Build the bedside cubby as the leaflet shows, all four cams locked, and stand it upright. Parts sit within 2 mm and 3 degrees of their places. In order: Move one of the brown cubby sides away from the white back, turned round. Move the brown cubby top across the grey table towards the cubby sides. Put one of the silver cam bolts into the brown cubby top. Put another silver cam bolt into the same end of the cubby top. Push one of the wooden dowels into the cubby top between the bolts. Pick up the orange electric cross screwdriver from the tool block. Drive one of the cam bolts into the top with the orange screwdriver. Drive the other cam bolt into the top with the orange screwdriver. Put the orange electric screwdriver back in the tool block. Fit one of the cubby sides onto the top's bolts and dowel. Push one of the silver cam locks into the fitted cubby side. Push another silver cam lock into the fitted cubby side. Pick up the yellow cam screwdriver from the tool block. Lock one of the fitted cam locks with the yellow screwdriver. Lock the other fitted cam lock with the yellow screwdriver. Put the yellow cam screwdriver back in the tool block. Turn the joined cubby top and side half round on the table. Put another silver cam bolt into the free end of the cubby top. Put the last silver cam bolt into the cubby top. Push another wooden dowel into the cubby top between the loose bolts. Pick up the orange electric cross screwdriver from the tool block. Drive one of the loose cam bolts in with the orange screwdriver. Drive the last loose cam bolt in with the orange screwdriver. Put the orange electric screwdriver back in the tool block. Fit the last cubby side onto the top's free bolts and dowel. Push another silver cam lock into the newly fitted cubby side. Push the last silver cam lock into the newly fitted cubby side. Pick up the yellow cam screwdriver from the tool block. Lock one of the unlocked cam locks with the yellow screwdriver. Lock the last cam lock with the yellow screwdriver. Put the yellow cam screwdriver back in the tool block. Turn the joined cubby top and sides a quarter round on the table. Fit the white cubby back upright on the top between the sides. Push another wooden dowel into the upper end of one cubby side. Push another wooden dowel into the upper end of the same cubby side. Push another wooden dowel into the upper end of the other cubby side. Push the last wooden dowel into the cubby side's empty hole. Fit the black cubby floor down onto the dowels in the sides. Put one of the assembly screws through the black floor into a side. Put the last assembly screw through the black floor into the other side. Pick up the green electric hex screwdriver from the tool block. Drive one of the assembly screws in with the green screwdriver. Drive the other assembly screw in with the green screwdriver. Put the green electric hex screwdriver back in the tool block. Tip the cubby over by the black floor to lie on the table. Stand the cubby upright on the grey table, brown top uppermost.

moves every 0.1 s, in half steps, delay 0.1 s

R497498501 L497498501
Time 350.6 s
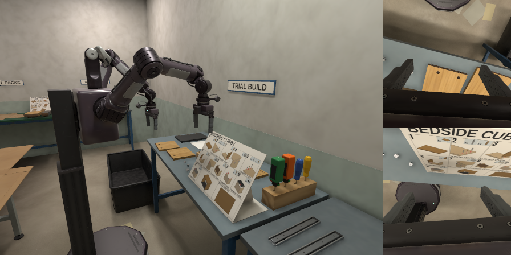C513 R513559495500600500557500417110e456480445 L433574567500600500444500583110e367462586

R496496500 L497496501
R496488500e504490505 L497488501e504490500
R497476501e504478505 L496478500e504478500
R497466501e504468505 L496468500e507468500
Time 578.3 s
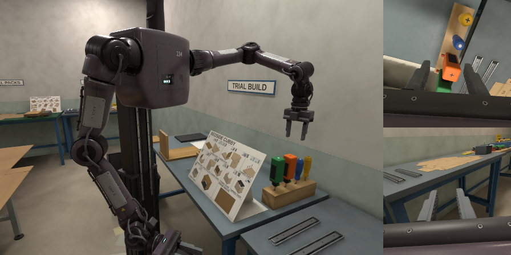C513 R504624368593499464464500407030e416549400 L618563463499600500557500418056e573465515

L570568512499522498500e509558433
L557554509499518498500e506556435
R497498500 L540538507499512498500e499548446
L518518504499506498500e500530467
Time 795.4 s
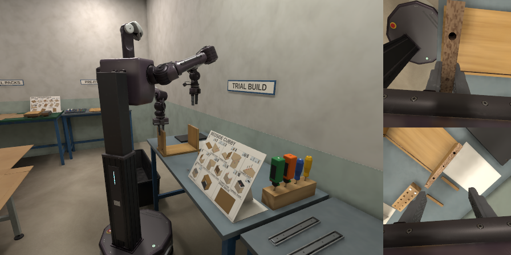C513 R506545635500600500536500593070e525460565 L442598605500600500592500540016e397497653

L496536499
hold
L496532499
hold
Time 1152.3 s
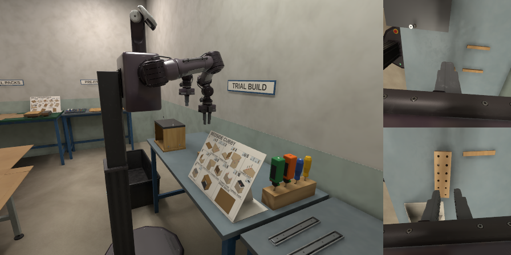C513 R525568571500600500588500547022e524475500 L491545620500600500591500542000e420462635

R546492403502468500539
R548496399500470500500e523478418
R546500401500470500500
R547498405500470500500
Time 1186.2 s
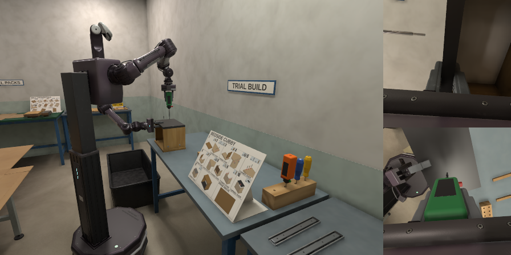C513 R454538643500600501599500516042e461449570 L441586646592500540500600500016e320552651

R460478587
R459478589498500499500
R457478588
R459480585e420512582
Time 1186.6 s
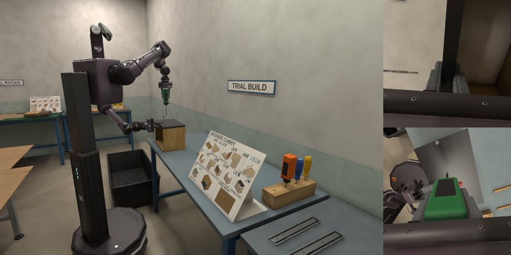C513 R445534663500600500599500516042e449450589 L441586646592500540500600500016e320552651

R467488571e425516569
R475498550
R487512525
R495520504
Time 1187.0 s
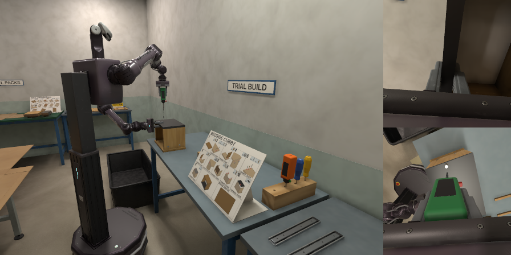C513 R438532679500600499599500516042e434453603 L441586646592500540500600500016e321552651

R499514497
hold
hold
R497498496
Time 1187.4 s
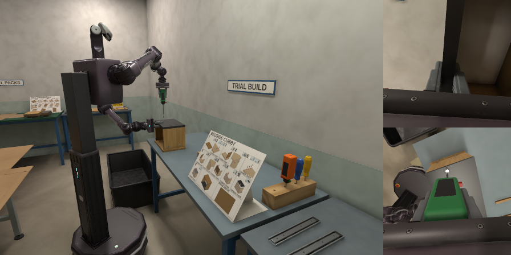C513 R438535681500600500599500516042e434455605 L441586646592500540500600500016e320552651

hold
hold
R498498495
hold
R498498495
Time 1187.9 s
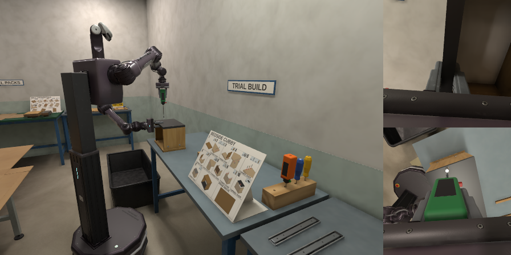C513 R438535680500600500599500516042e434455604 L441586646592500540500600500016e320552651

hold
hold
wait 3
R499506497502500501500
R499514497504500502500
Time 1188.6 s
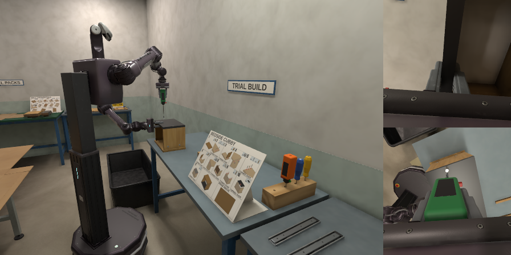C513 R438536680500600500599500516042e435455604 L441586646592500540500600500016e320552651

R497516496
R497512496
R495510497
R496510498
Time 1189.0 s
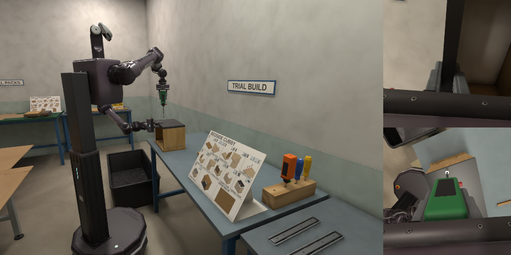C513 R438539680499600501599500516042e437456604 L441586646592500540500600500016e320552651

R497508496
R497512496
R497514496
R499514497
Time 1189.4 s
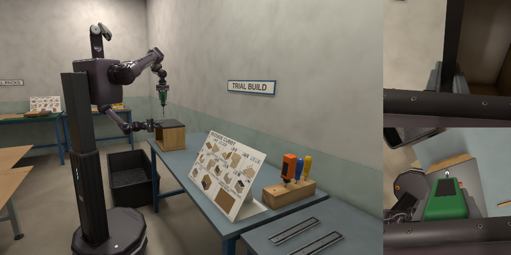C513 R438540680499600502599500515042e438457604 L441586646592500540500600500016e320552651

hold
hold
R497514496
hold
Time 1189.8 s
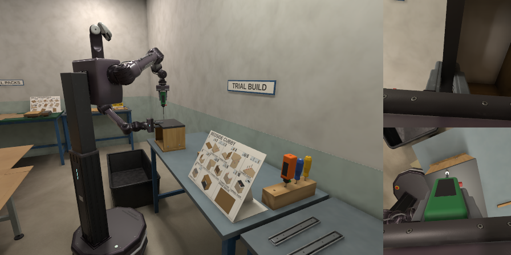C513 R438541680499600502599500516042e438457604 L441586646592500540500600500016e320552651

hold
R497514496
hold
hold
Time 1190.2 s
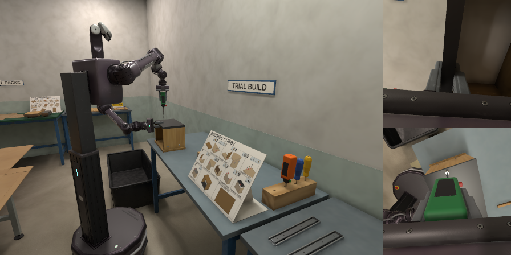C513 R438541680500600502599500516042e438458604 L441586646592500540500600500016e320552651

hold
R497510496
R498510495
hold
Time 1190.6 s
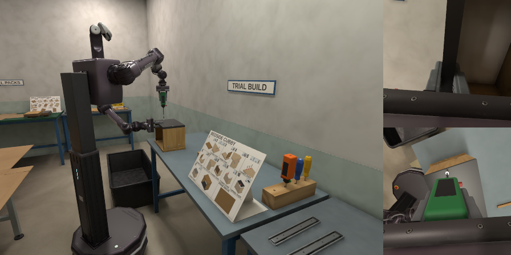C513 R438542681500600502599500517042e438458604 L441586646592500540500600500016e320552651

R497508496
R497508496
hold
hold
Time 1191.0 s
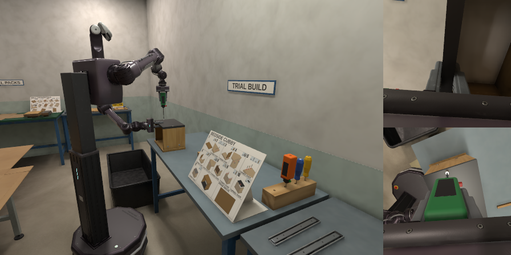C513 R438543681500600502599500517042e438458604 L441586646592500540500600500016e320552651

R498506495
hold
hold
R499504497
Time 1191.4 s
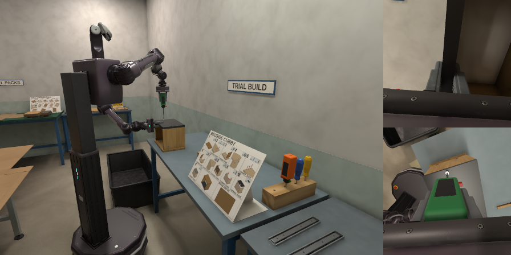C513 R438543680500600502598500517042e438458604 L441586646592500540500600500016e320552651

hold
R498502495
R498502495
hold
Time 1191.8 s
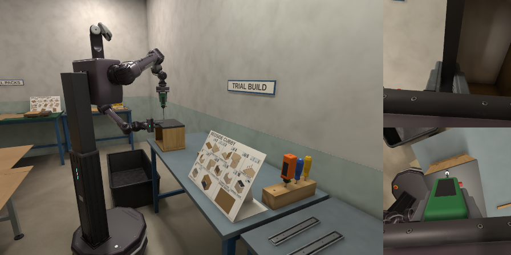C513 R438544681500600502598500518042e439459604 L441586646592500540500600500016e320552651

hold
R498500495
R498500495
R498500495
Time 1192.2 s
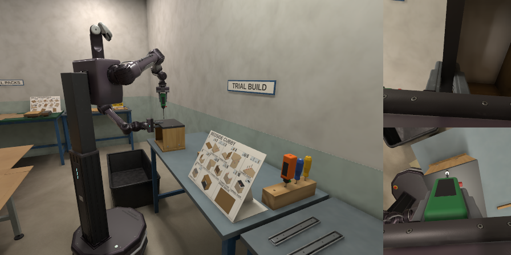C513 R438544681500600502598500518042e439459604 L441586646592500540500600500016e320552651

hold
hold
hold
R498498495
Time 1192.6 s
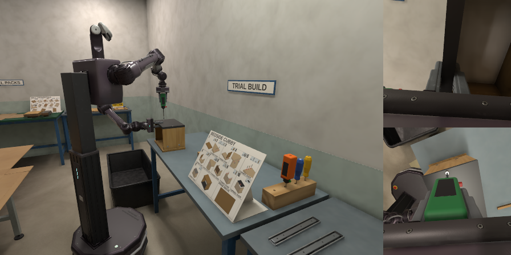C513 R438545680500600502598500518042e439459604 L441586646592500540500600500016e320552651

hold
hold
hold
hold
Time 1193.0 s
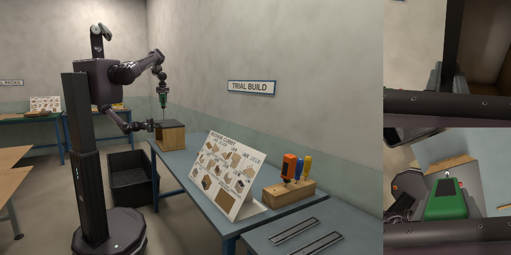C513 R438545680500600502598500518042e439459604 L441586646592500540500600500016e320552651

hold
hold
R498496495
hold
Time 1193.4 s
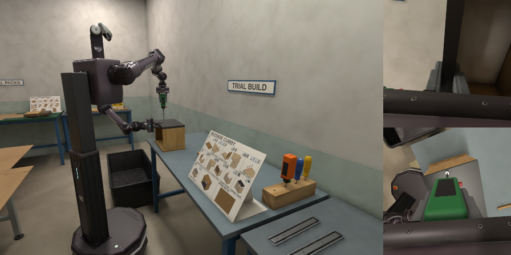C513 R438545681500600502599500517042e439459604 L441586646592500540500600500016e320552651

hold
hold
R498498495
hold
hold
R498500495
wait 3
R498502495
hold
hold
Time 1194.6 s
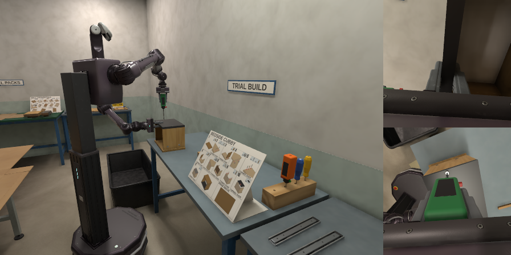C513 R438545681500600502599500517042e439459604 L441586646592500540500600500016e320552651

R498504495
hold
hold
R498506495
hold
hold
hold
R498508495
hold
hold
R498510495
hold
hold
R498512495
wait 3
R498514495
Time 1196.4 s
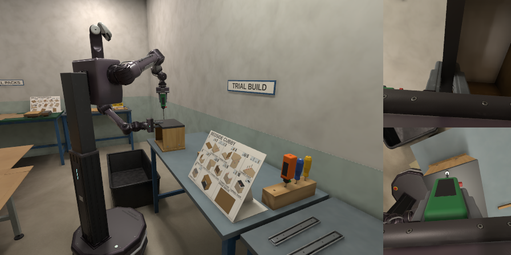C513 R438545680500600502599500517042e439459604 L441586646591500541500600500016e320552651

hold
hold
R500516496
hold
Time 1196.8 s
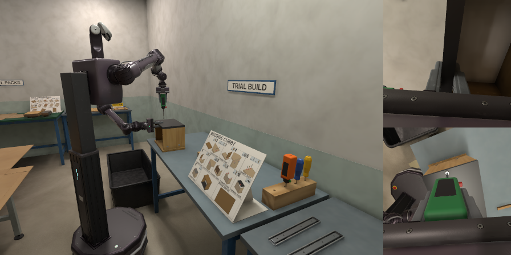C513 R438545680500600502598499518042e439459604 L441586646591500541500600500016e320552651

hold
R498516495
hold
hold
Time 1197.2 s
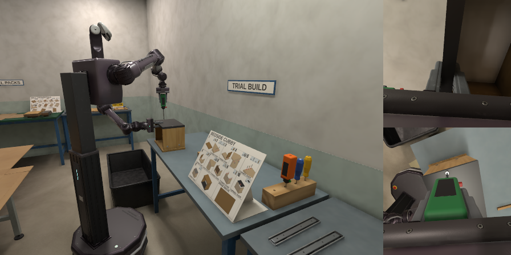C513 R438546681500600502598500518042e439460604 L441586646591500540500600500016e320552651

hold
hold
hold
R498514495
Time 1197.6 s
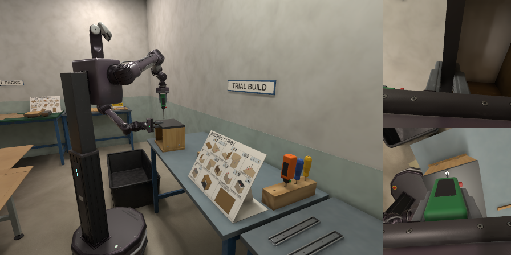C513 R438546681500600502598500518042e439460604 L441586646591500541500600500016e320552651

hold
R498514495
hold
R500514496
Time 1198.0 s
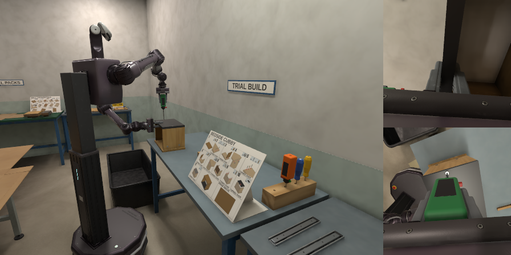C513 R438546681500600502598499518042e439460604 L441586646591500541500600500016e320552651

hold
R498514495
R498514495
hold
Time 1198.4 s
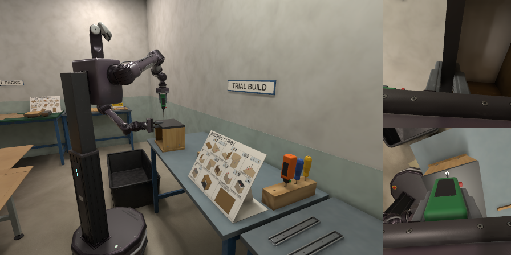C513 R438546681500600502598499519042e439460604 L441586646591500540500600500016e320552651

hold
R500514496
hold
R498514495
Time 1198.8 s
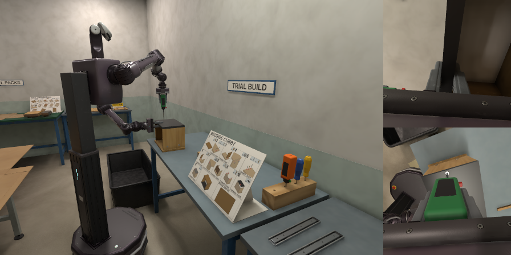C513 R438547681500600502598500519042e439460605 L441586646591500540500600500016e320552651

hold
R498514495
hold
hold
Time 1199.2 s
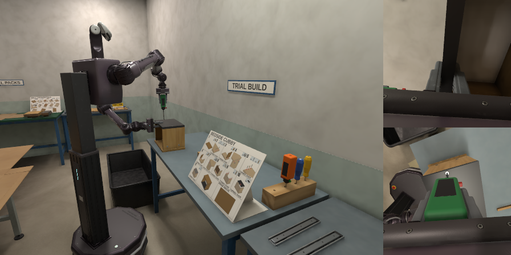C513 R438547681500600502598499519042e439460605 L441586646591500541500600500016e320552651

R500514496
hold
hold
R498514495
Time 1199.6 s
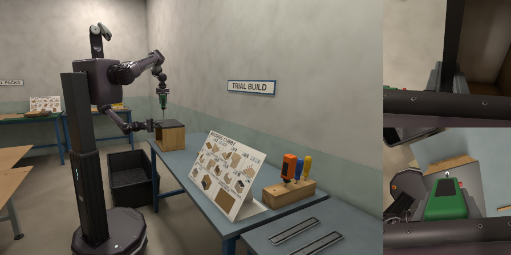C513 R438547681500600502598500519042e439461605 L441586646591500540500600500016e320552651

hold
hold
hold
R500514496
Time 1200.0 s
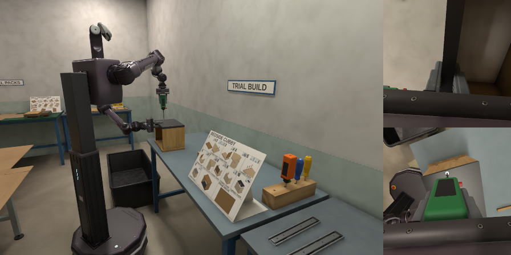C513 R438548681500600502598499519042e439461605 L441586646591500540500600500016e320552651

hold
hold
R498514495
hold
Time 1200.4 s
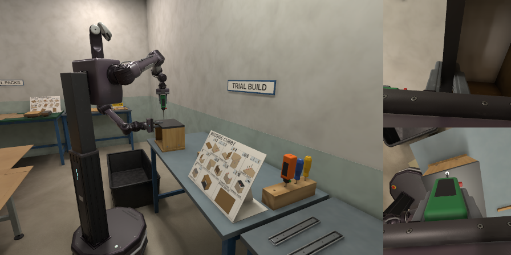C513 R438548681500600502598500519042e439461605 L441586646591500540500600500016e320552651

hold
hold
R500514496
hold
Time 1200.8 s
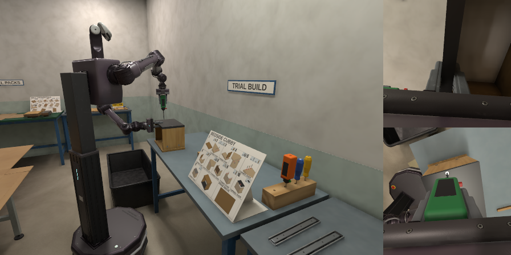C513 R438548681500600502598499519042e439461605 L441586646591500540500600500016e320552651

hold
R498514495
hold
hold
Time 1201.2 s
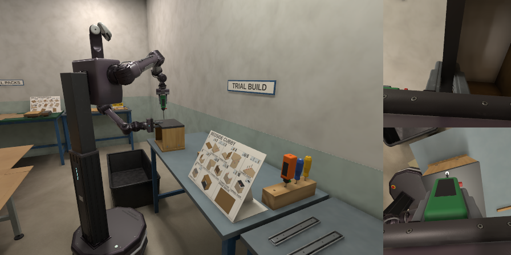C513 R438548681500600502598499520042e439461605 L441586646591500540500600500016e320552651

hold
R500516496
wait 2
R498506495
R498498495
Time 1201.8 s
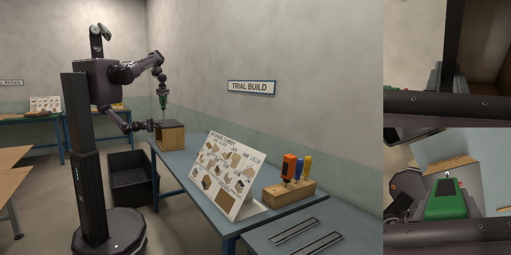C513 R438548681500600502598499520042e439461605 L441586646591500540500600500016e320552651

R498488495
R499478493
R499466493
R495458493
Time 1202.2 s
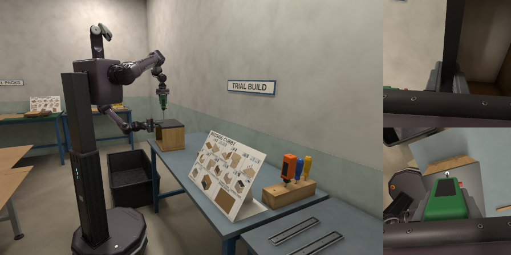C513 R438548681501600502598498519042e439460604 L441585646592500539500600501016e320552652

R493460496
Re486490504
hold
hold
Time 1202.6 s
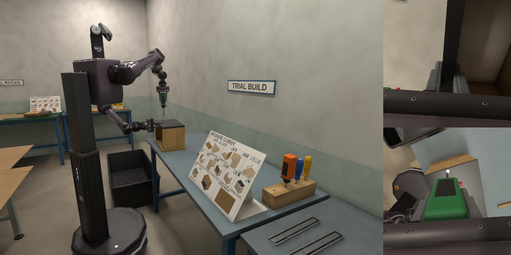C513 R438543680499600501599501515042e438458604 L441586646592500540500600500016e320552651

hold
hold
L500498500502500501524
hold
hold
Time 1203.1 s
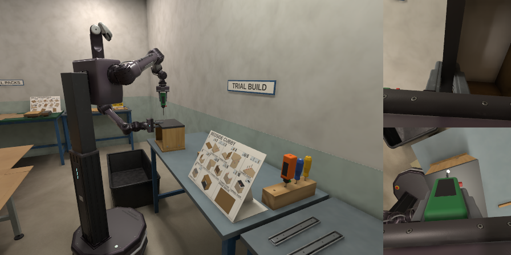C513 R438543680499600501599500515042e438458604 L441586646592500540500600500016e320552651

hold
hold
L497500496500500500500
L497500496
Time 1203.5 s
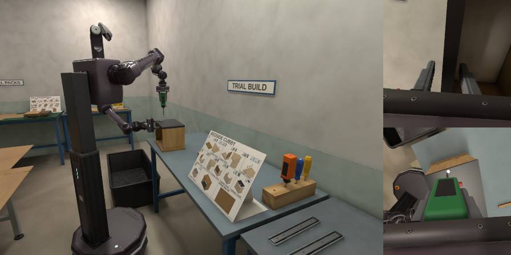C513 R438543681499600501599500516042e438458604 L441585646592500540500600500040e320552651

hold
hold
R498482495 L488498493
R498470495 L474498489
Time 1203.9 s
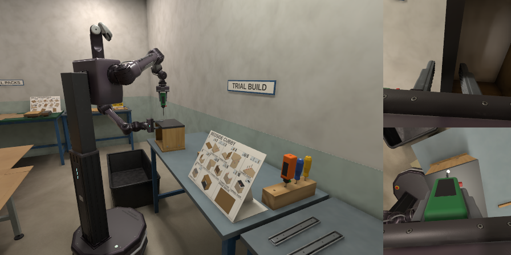C513 R438543680499600501599500516042e438458604 L441586646591500540500600500040e320552651

R497476496 L462498482
L453498477e477498506
L449490477e475496509
L450480478e471496512
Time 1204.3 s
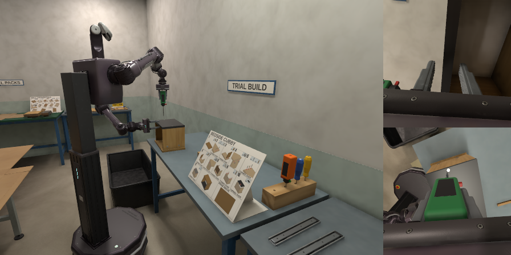C513 R438539680499600502599500516042e437456604 L431585642592500540500600500040e314552652

L466454482e476490519
L483426489e484482526
L495412497e489478528
L498412499e495480527
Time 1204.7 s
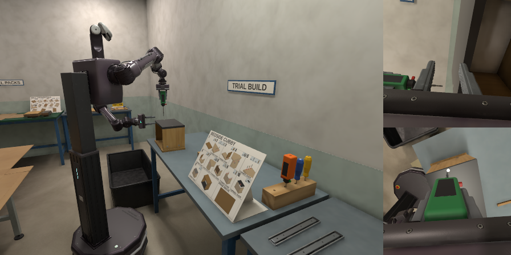C513 R438539680499600501599500516042e437456604 L426571640592500540500600500040e309549657

L499428497e499486520
L499450497e502490513
L499474497
L499490497
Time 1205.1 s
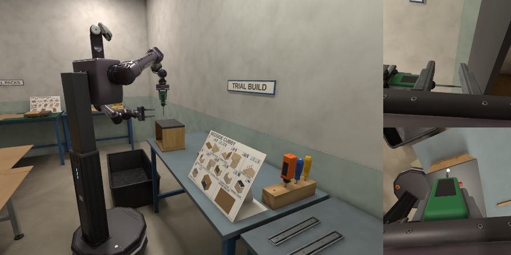C513 R438539680499600501599500516042e437456604 L426560640592500540500600500040e309547660

hold
hold
B500499499
B502494494
B506484484
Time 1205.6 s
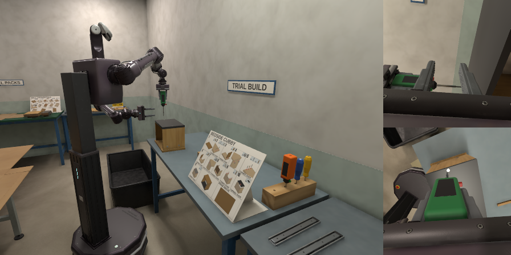C513 R438539680499600501599500515042e437456603 L426559640592500540500600500040e309547660

B510473473
B513463463
B516455454
B518448447
